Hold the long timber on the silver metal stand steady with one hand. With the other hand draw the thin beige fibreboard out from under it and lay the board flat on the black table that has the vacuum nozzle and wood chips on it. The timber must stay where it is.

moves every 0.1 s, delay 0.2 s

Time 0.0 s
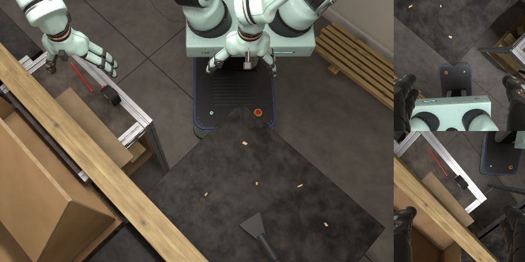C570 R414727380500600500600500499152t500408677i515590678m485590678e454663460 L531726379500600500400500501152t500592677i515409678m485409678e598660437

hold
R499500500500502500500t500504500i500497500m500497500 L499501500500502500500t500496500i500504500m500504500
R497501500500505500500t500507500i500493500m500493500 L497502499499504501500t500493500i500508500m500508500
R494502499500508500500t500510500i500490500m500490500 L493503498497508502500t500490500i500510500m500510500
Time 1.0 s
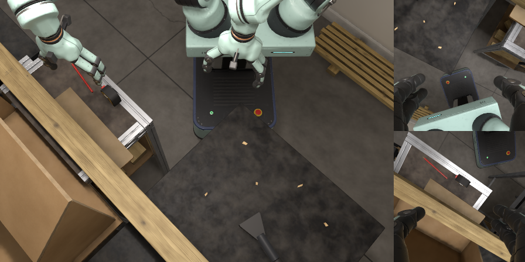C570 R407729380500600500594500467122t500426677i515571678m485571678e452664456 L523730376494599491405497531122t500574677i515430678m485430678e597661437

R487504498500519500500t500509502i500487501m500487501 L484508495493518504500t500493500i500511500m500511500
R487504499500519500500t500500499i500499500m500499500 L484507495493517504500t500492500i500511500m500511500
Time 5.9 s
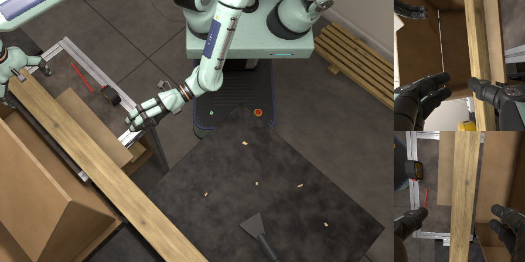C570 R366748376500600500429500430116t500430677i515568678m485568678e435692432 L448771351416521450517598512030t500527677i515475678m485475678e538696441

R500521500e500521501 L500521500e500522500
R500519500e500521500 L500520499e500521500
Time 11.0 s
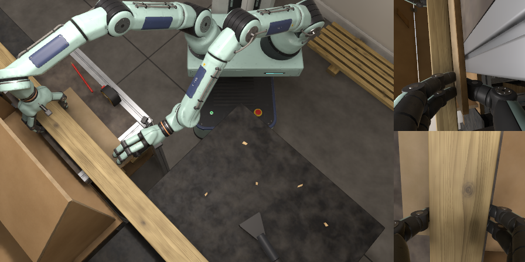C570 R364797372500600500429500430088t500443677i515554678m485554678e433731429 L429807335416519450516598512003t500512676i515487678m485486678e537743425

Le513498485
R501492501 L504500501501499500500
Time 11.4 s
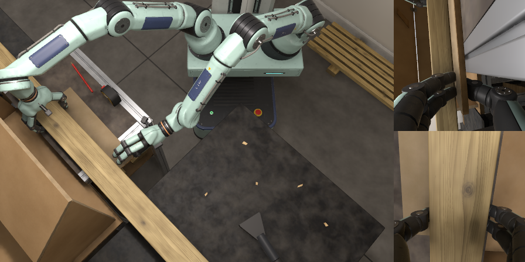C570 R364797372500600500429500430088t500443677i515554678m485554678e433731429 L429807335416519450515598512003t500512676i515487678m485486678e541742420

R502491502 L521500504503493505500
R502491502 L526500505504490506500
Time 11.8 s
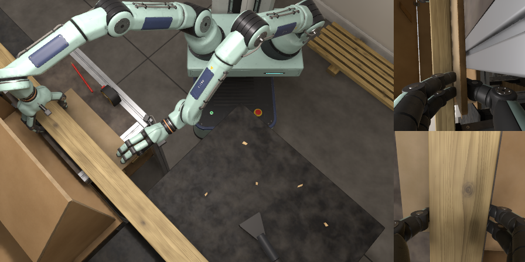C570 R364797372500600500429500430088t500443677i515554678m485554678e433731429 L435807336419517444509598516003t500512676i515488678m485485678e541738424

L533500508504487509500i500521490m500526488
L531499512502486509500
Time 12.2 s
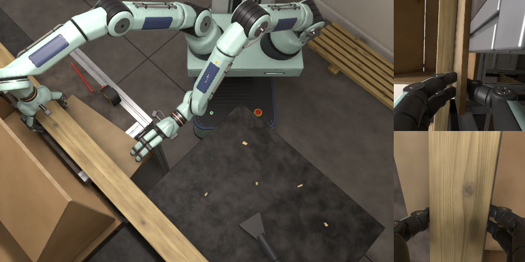C570 R364797372500600500429500430088t500443677i515554678m485554678e433731429 L448807339429511431495598521003t500512676i515489677m485484679e541734430

R502493501 L525499524495485506500i500519491m500528487
L525499524495485505500
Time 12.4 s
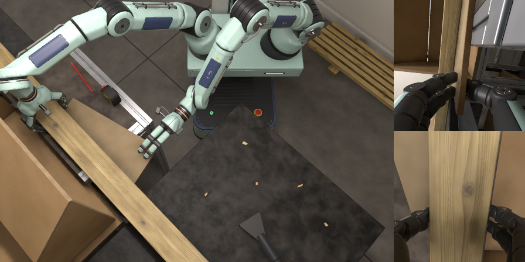C570 R364797372500600500429500430088t500443677i515554678m485554678e433731429 L453807343436507424489598519003t500512676i515490677m485484679e538733436

L523499524495484505500
L518498525494484505500
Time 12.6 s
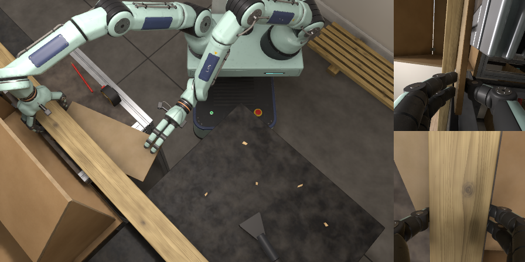C570 R364797372500600500429500430088t500443677i515554678m485554678e433731429 L458807347444502417484598514003t500512676i515490677m485484679e535733442

L512498525493485505500
L508498526492485504500
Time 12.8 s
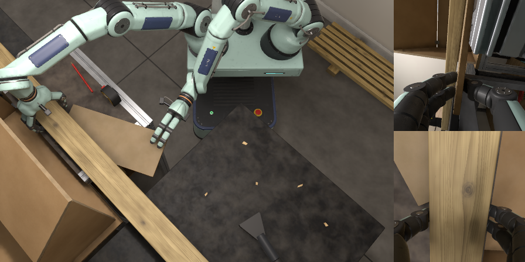C570 R364797372500600500429500430088t500443677i515554678m485554678e433731429 L463807352453498412481598508003t500512676i515489677m485484679e531735449

L506498526492485503500
L510495521491487502500t500475486m500529485
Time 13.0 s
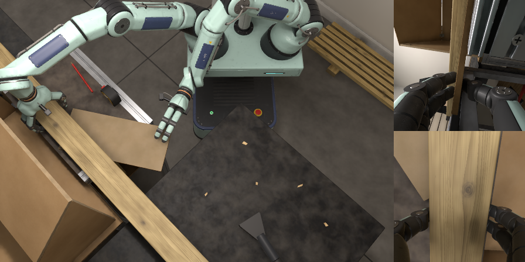C570 R364797372500600500429500430088t500443677i515554678m485554678e433731429 L465807356460494409479598503003t500511676i515489678m485484679e529737452

L519490512490489502500e488514517
L530488505491492501500e496505509
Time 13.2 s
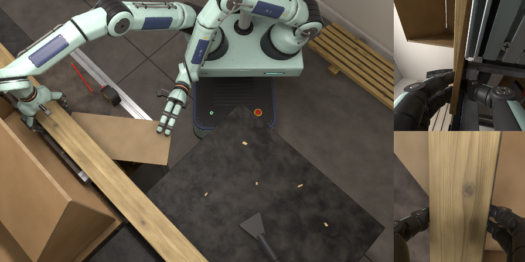C570 R364797372500600500429500430088t500443677i515554678m485554678e433731429 L467807362471487405478597493002t500511675i515489678m485484679e523742462

L540490504494495501500e501497508
L545492505496497501500e503494510
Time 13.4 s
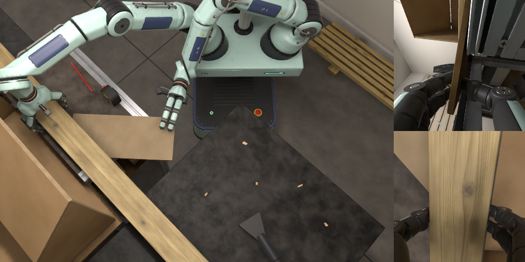C570 R364797372500600500429500430088t500443677i515554678m485554678e433731429 L472805364478481404479597485002t500511675i515489678m485483679e522743463

L546494507497497501500e503494511
L545495508e502495512
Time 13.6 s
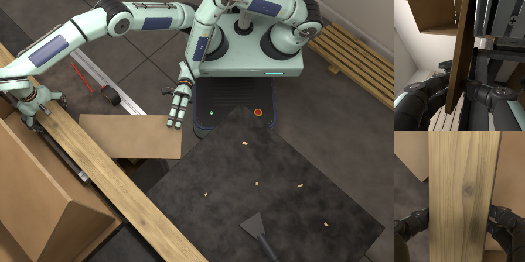C570 R364796372500600500429500430088t500443677i515553678m485553678e433731429 L480804365480478405480596482002t500511675i515489678m485483679e523741465

L545496509498497502500t500476488m500530485e501497512
L545495509497497503500e500499512
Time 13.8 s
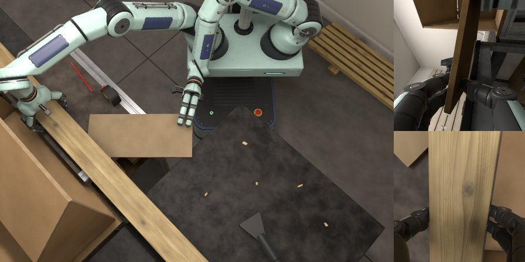C570 R364797372500600500429500430089t500443677i515553678m485553678e433731429 L490803366481477405480596480002t500511675i515489678m485483679e524739468

L544493508497496503500
L540484508496495506500
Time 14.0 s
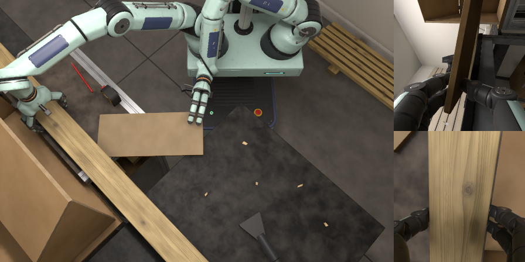C570 R364797372500600500429500430089t500443677i515553678m485553678e433731429 L499803368482476405480596479002t500511675i515489678m485483679e525739470

L534475508494493509500t500477488m500532484
L528472507492492510500
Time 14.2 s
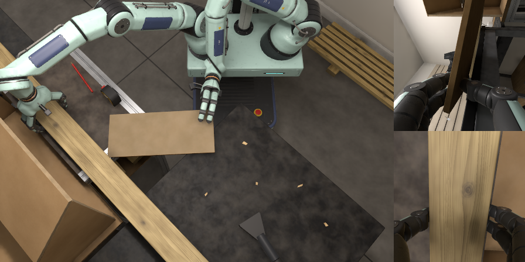C570 R364797372500600500429500430089t500443677i515553678m485553678e433731429 L509801370485474405479595477003t500511675i515489678m485483680e525737473

L522474506492492510500t500477489m500534482e502497508
L517478505494494509500e504495501
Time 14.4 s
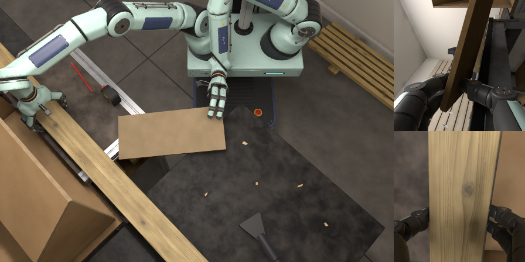C570 R364797372500600500429500430089t500443677i515553678m485553678e433731429 L515795371491469405475593472003t500510674i515489678m485481681e526736476

L512484503495496508500e503496498
L507490502e500500498
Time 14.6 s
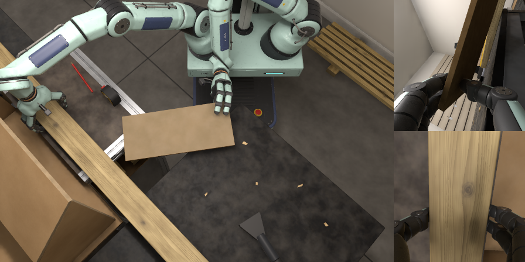C570 R364797372500600500429500430089t500443677i515553678m485553678e433731429 L520790372497465406472590467003t500510674i515489678m485481681e528734476

Le499502499
L502498501498499503500
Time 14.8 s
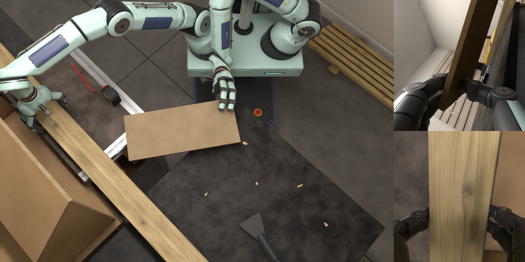C570 R364797372500600500429500430089t500443677i515553678m485553678e433731429 L522788373500463407470589465003t500510674i515489678m485481681e528734476

Lt500478490m500536481
L501498500498500503500
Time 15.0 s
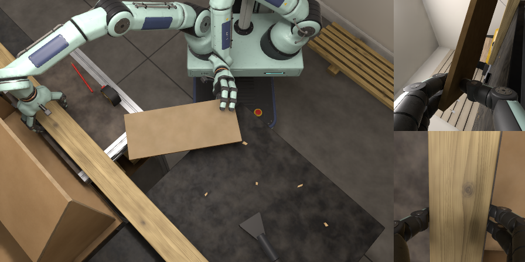C570 R364797372500600500429500430088t500443677i515553678m485553678e433731429 L522787373501462407470588464003t500510674i515489678m485481681e528734476

hold
L501498501499500503500
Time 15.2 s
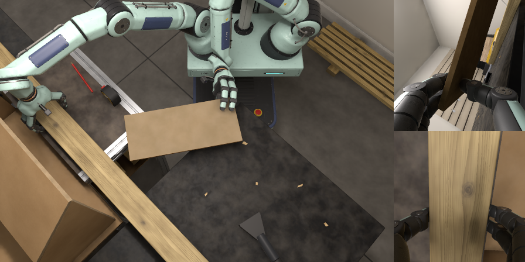C570 R364797372500600500429500430089t500443677i515553678m485553678e433731429 L522787373502462408469588463003t500510674i515489678m485481681e528734476

R502494501 L504497502499499503500
R502496501 L510496503499497503500
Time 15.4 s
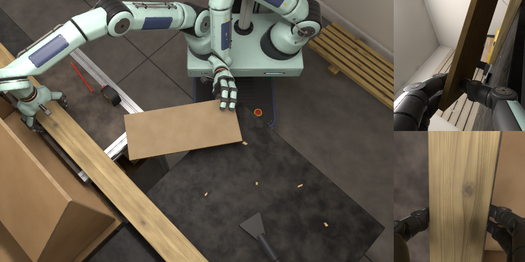C570 R364797372500600500429500430089t500443677i515553678m485553678e433731429 L522787373501461408469587463003t500510675i515489678m485481681e528734476

R502497501 L517493505498494502500
R502497501 L522490507498491501500e506492500
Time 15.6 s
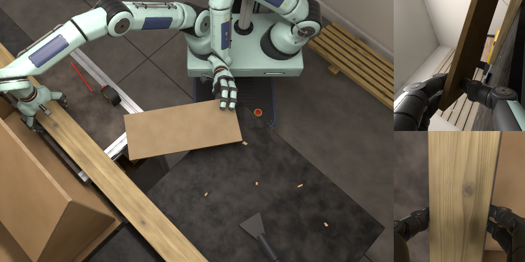C570 R364797372500600500429500430089t500443677i515553678m485553678e433731429 L523787373503462408469587463003t500510675i515489678m485481681e528733477

R502498501 L529489509499488501500t500479490m500536480e509489498
R502500501 L537491511499485501500e508491500
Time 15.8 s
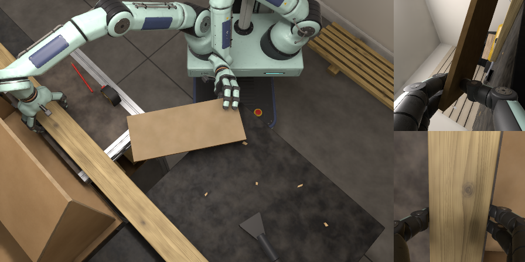C570 R364797372500600500429500430088t500443677i515553678m485553678e433731429 L526786374506461408470587461003t500510675i515489678m485481681e528733477

R502500501 L543495514498483501500e503497501
R502499501 L547501515498483502500e498502500
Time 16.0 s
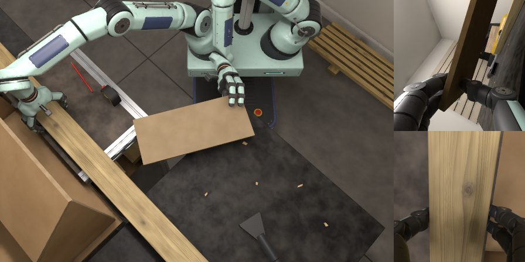C570 R364798372500600500429500430088t500443677i515553678m485553678e433731429 L534783376515461409476588459003t500510675i515489678m485481681e532729477

R502499501 L543507512498482502500e492508495
L535513505498481502500
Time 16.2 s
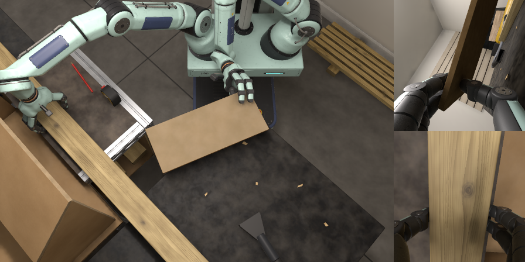C570 R364799373500600500429500430088t500443677i515554678m485553678e433731429 L543783379526461412482588456003t500510675i515489678m485481680e532729476

R501499500 L525517498499482502500
L516520493501483502500t500480491m500537479
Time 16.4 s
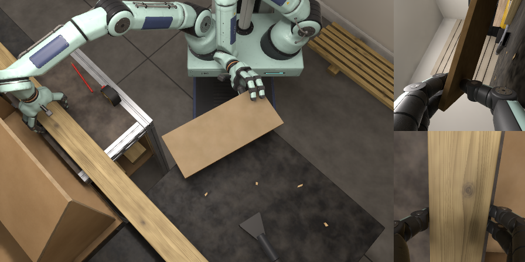C570 R364799373500600500429500430088t500443677i515554678m485553678e433731430 L552785382537461416487588454003t500510675i515489678m485481680e530731474

L508519492505486502500
L500516493509491501500
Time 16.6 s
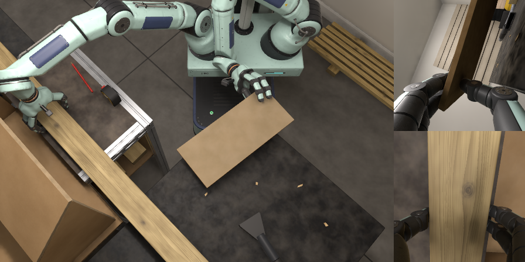C570 R364799373500600500429500430089t500442677i515553678m485553678e432731429 L557789381548462421493588453003t500511675i515489678m485481680e527735471

L495513494511495501500
L494512495511497501500
